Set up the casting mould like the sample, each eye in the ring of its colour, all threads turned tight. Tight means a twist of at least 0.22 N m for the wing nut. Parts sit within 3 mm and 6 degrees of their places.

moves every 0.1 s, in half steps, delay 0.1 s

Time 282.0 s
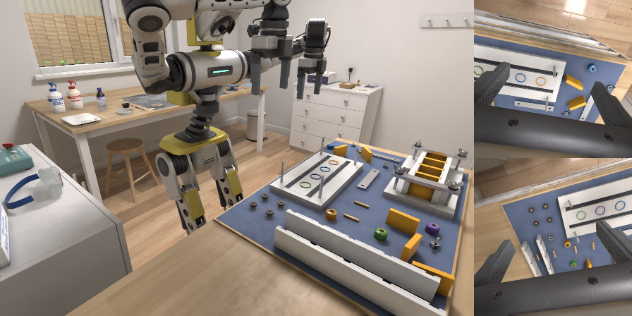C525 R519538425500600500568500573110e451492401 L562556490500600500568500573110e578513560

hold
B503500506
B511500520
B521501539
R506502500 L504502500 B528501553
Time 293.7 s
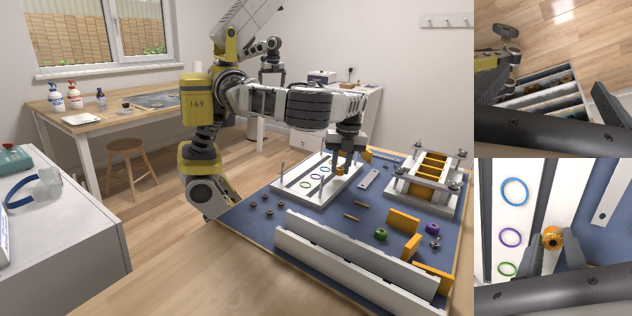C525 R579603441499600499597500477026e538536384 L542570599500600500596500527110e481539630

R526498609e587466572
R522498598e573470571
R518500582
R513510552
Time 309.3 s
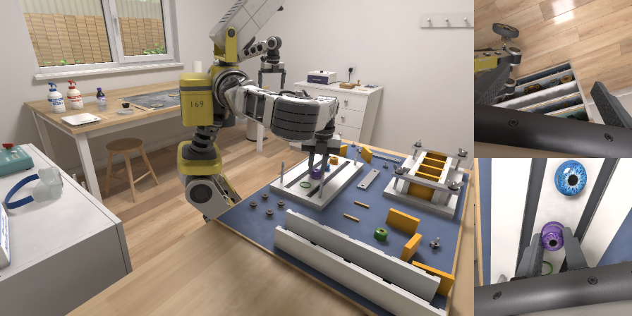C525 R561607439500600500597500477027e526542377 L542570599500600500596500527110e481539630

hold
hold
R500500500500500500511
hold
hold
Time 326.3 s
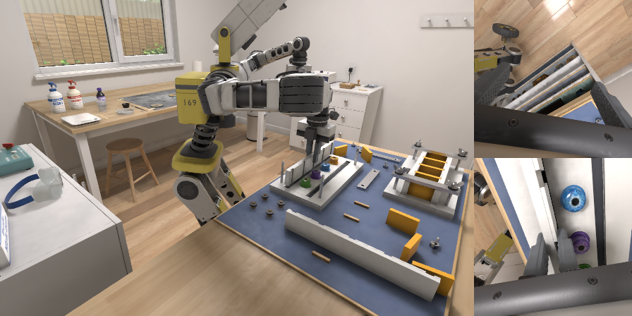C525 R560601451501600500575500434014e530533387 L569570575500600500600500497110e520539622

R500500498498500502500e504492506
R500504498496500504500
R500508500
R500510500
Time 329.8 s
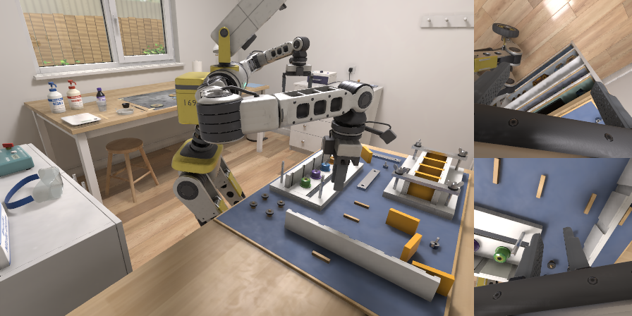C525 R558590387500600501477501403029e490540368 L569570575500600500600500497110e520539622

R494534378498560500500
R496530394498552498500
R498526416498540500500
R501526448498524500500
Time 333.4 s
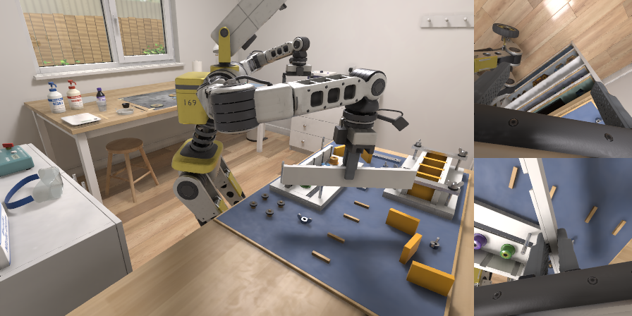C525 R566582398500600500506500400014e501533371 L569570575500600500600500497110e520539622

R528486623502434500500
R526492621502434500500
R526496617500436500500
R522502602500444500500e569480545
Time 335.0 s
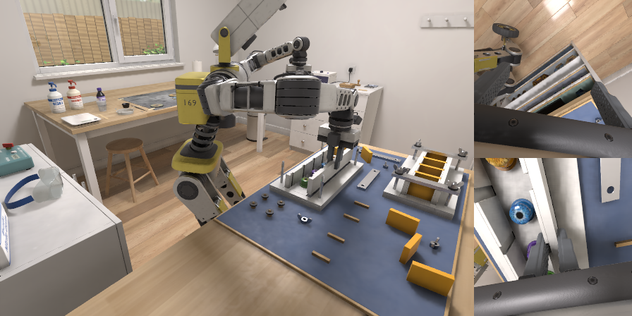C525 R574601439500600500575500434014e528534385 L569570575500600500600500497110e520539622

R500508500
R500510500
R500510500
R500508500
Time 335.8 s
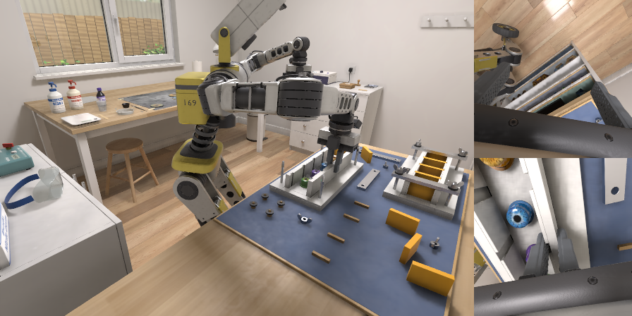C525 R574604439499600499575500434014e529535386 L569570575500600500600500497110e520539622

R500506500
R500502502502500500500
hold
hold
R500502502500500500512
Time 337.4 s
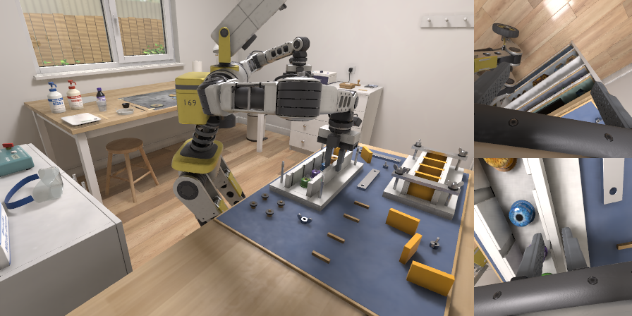C525 R574601439500600500575500434026e528534385 L569570575500600500600500497110e520539622

R517462458500536500500
R527486437500554500500
R536504417500568500500e480500486
R540512405498576500500
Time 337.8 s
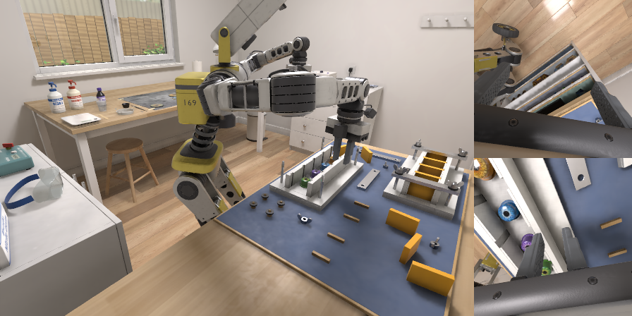C525 R579593429500600501551500414026e523532382 L569570575500600500600500497110e520539622

R542512401498580500500
R542514401500582500500
R542512401500582500500
R542512403500582500500
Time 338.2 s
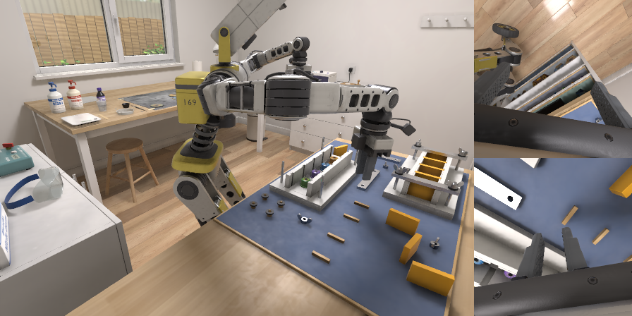C525 R588596408500600500494500400026e522534380 L569570575500600500600500497110e520539622

R542512405498580500500
R540512409498576500500
R534512421498564500500
R525510440498548498500
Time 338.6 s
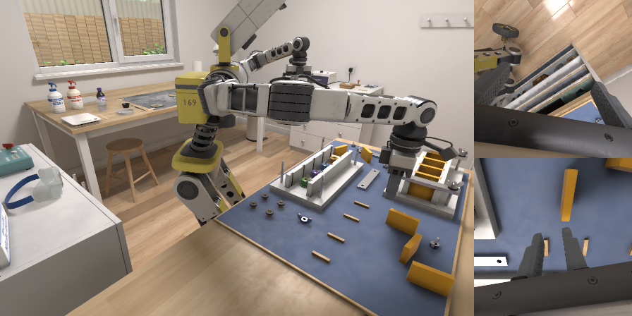C525 R596598390499600500446500416026e525536382 L569570575500600500600500497110e520539622

R517516464500528498500
R508524484500514498500
hold
R500506500
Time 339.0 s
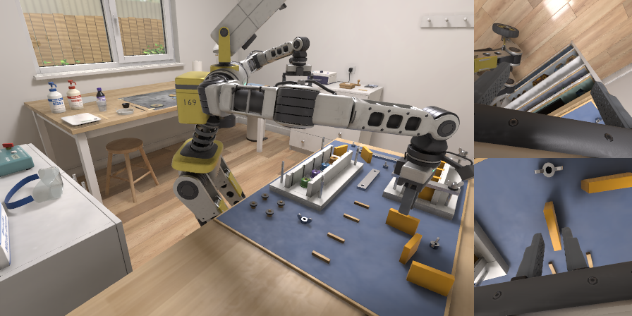C525 R600602381500600501427501432026e528539384 L569570575500600500600500497110e520539622

hold
hold
R500512500
R498524502
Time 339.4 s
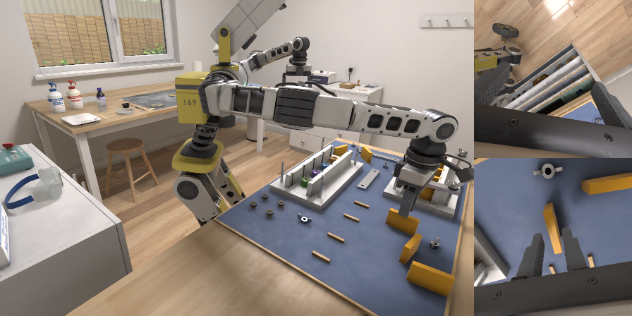C525 R600602381501600500426501432026e528539384 L569570575500600500600500497110e520539622

R498530502500500502500
R500528500e506502506
R500518500e504498504
hold
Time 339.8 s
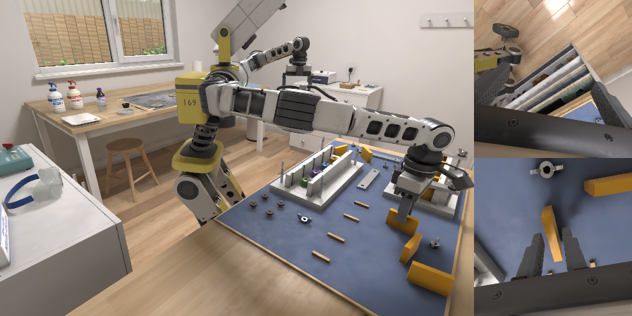C525 R599608381500600500426500432026e529540384 L569570575500600500600500497110e520539622

hold
R500500500500500500475
hold
hold
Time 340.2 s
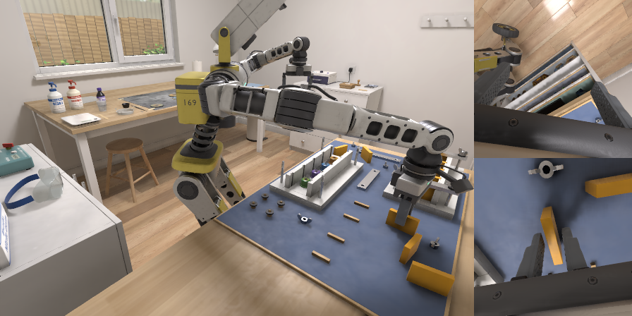C525 R599609381500600500426500432011e529540384 L569570575500600500600500497110e520539622

hold
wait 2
R498482504
R490462510
R466450523500498500500
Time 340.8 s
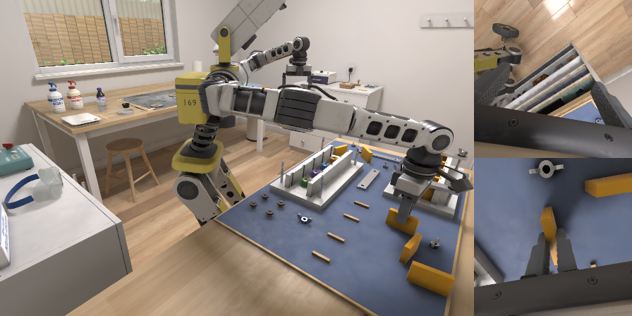C525 R599606382500600500427500432011e527538384 L569570575500600500600500497110e520539622

R441448537500496500500
R427446549500496500500
R425446553500496500500
R423446554
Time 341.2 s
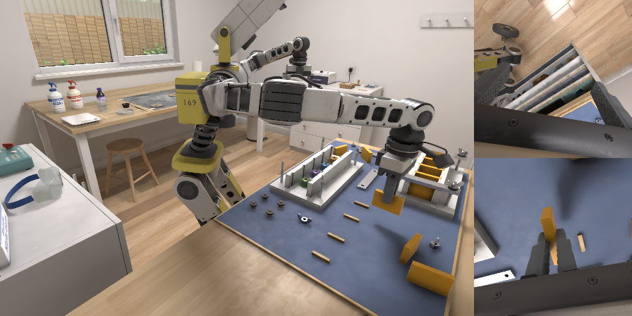C525 R589597389501600500428500431011e518534378 L569570575500600500600500497110e520539622

R421446554502496502500
R419450556502496502500
R417458558500496502500
R415470560500496502500
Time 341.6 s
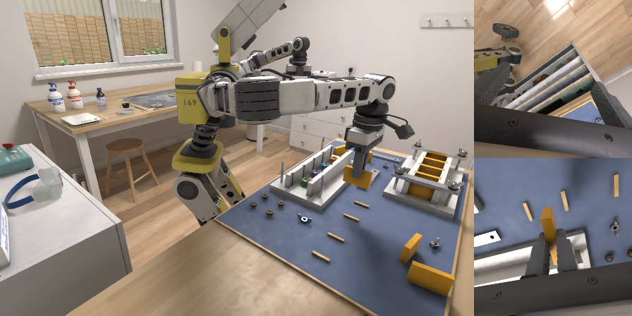C525 R572585400501600500430500429011e505532372 L569570575500600500600500497110e520539622

R413480560502496502500
R413490560502496502500
R417502556502496502500e466504493
R437520543502496502500
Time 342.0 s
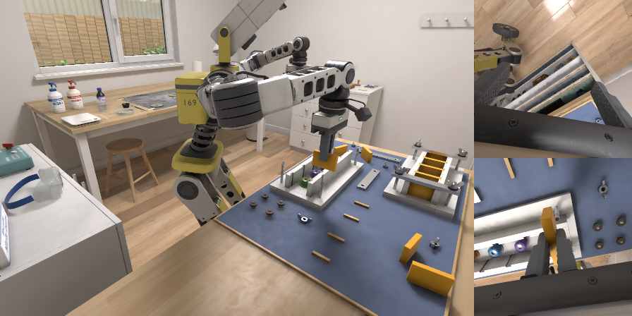C525 R554581412501600500432500427011e496534370 L569570575500600500600500497110e520539622

R461538529
R482548514
R494544504
R498526502
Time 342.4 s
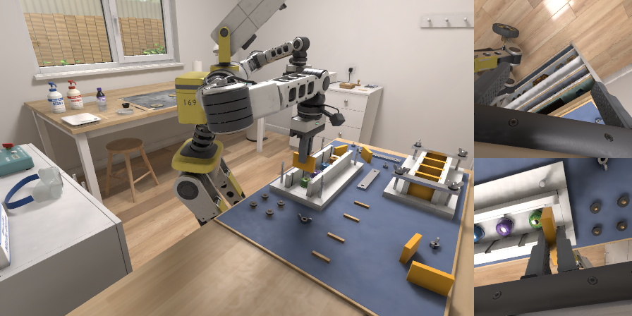C525 R544588419500600500434500425011e493536369 L569570575500600500600500497110e520539622

R500510500
hold
hold
R500504500
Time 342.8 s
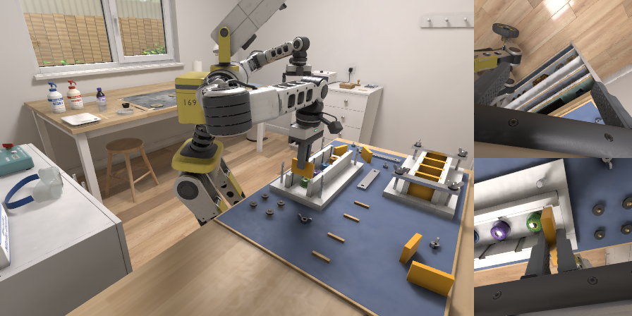C525 R544591419500600501433500425011e492537369 L569570575500600500600500497110e520539622

R500508500
R500514500
R500520500
R500532500
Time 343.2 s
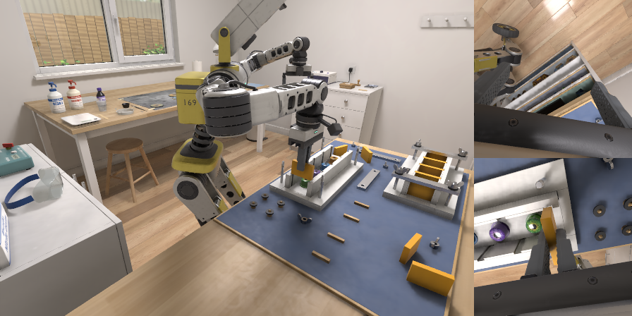C525 R544593419500600501433500425011e493537368 L569570575500600500600500497110e520539622

R500544500
R500544500
R500536500
R500520500
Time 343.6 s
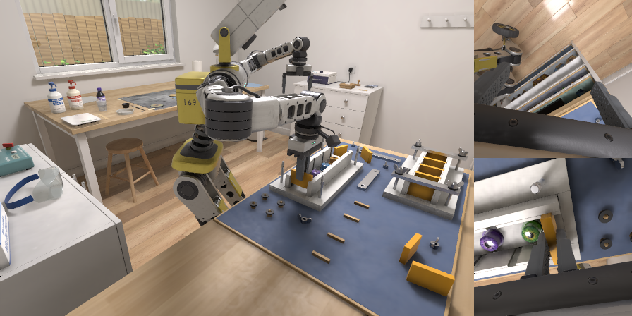C525 R544601419499600501433500425011e493539368 L569570575500600500600500497110e520539622

hold
hold
hold
R500500500500500500511
hold
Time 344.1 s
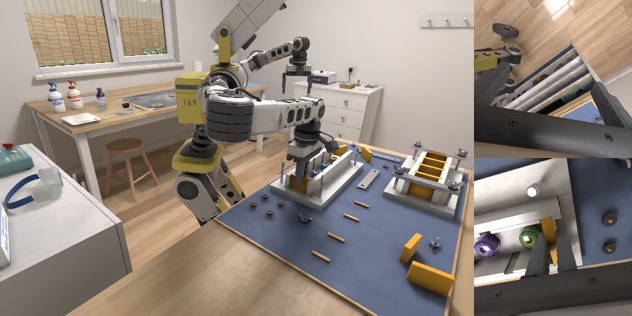C525 R544604419500600501433500425011e493540368 L569570575500600500600500497110e520539622

hold
hold
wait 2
R502480498500498500500
R504460494500496500500
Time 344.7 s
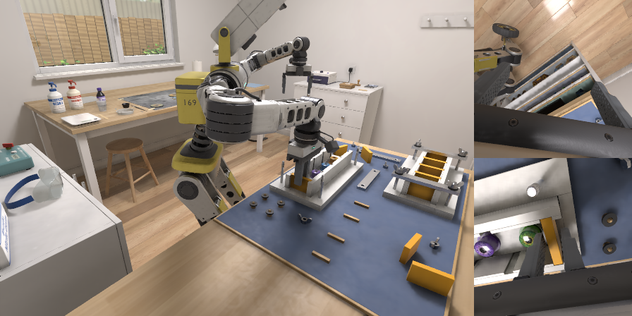C525 R544604419500600501433500425022e493540368 L569570575500600500600500497110e520539622

R516442480498488500500
R531434463498476500500
R549442439500458500500
R562460419500446500504e504486502
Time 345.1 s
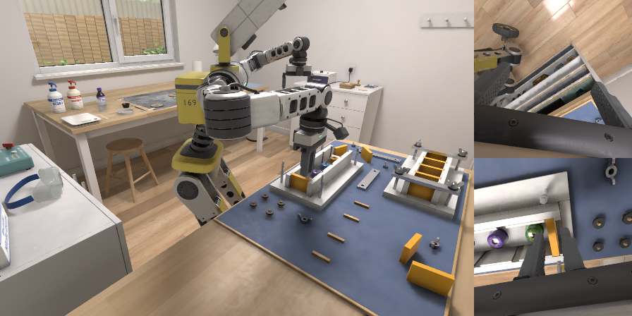C525 R548592415500600500441500419022e493538368 L569570575500600500600500497110e520539622

R570486407500438500500
R574506403500436500500
R574522403500434500500
R574528403498436498500
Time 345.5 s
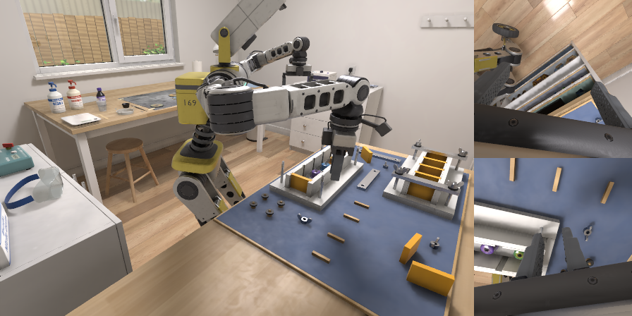C525 R564588394499600501485501401026e497536370 L569570575500600500600500497110e520539622

R574530403498436498500
R574530403498436498500
R572532405498436498500
R570530411498440500500
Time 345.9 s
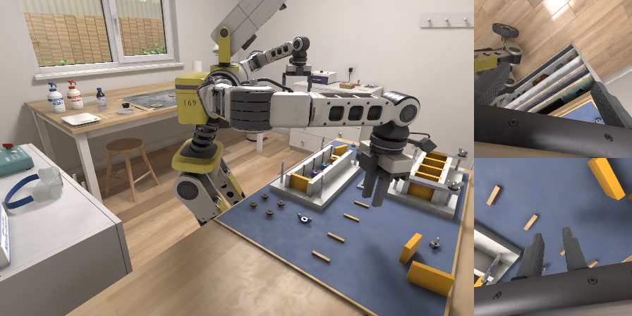C525 R578593377500600501526501403026e506536372 L569570575500600500600500497110e520539622

R559526425498448500500
R547522443498460498500
R527526465498476498500
R512528482498488500500
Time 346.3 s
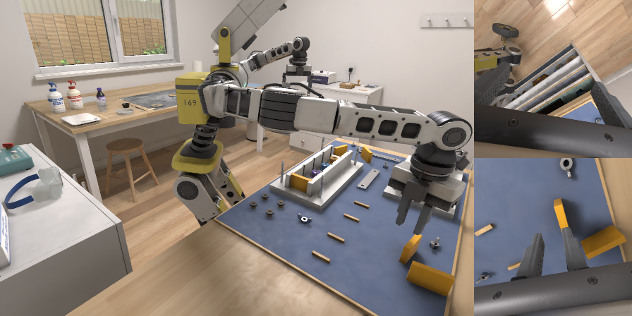C525 R591599360500600501561501421026e522540380 L569570575500600500600500497110e520539622

R506520494
hold
hold
hold
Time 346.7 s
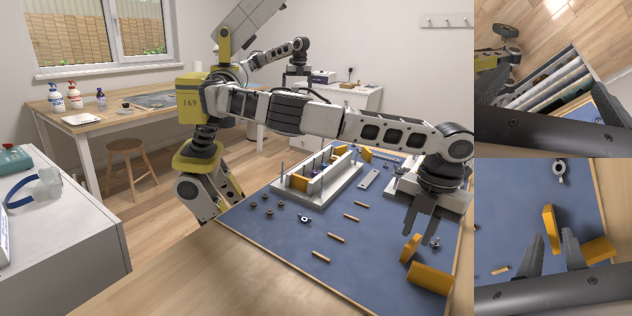C525 R592603359500600500563500423026e524541381 L569570575500600500600500497110e520539622

R498512500
R496524500500502500500
R496530500
R500526500
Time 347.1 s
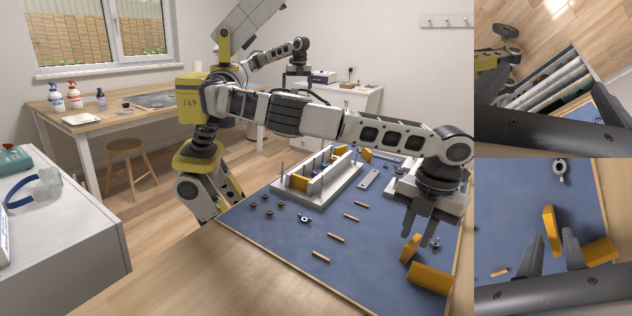C525 R591605359500600500563500422026e523542380 L569570575500600500600500497110e520539622

R500516500
hold
hold
R500500500500500500474
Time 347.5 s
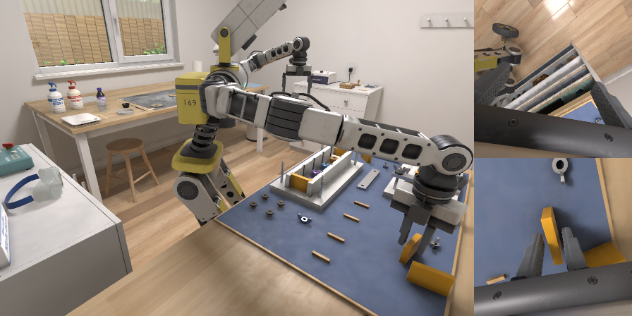C525 R591609359500600500563500422026e523543380 L569570575500600500600500497110e520539622

Re500492502
hold
hold
hold
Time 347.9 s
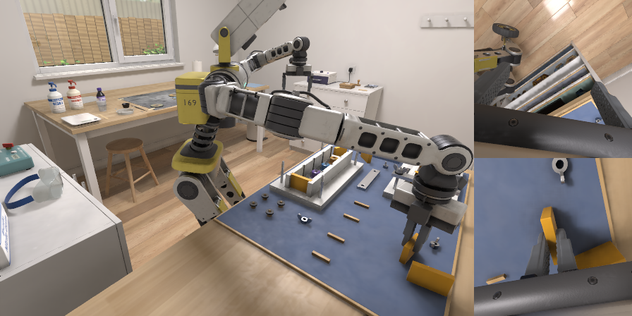C525 R591609359500600500563500422011e524542380 L569570575500600500600500497110e520539622

hold
R498482506500502500500
R494464514500508500500
R481454540500522500500
R469456565500536500500
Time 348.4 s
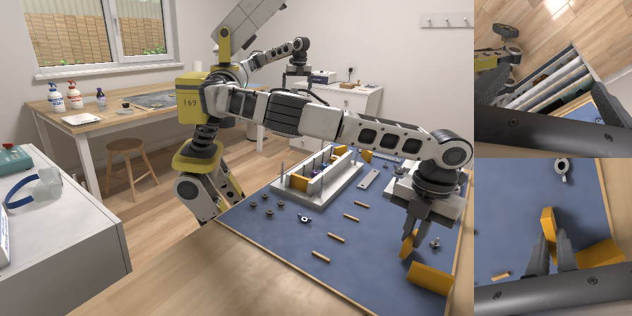C525 R591605360500600500561500421011e522541379 L569570575500600500600500497110e520539622

R458452589500548500500
R452450601502556500500
R450448607502558500500
R450448607502560500500
